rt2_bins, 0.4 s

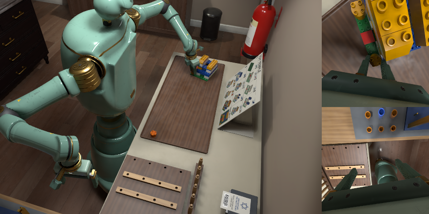R 157 -563 225, 0 0 -100, -99 -17 0, 110. L 400 456 36, 17 14 -97, 66 -75 1, 31. Base. Camera 546 -927 1091, -18 68 -72, 96 28 2

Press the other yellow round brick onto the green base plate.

0 128 128 128 128 128 128 0 128 128 122 115 136 126 255 128 128 128
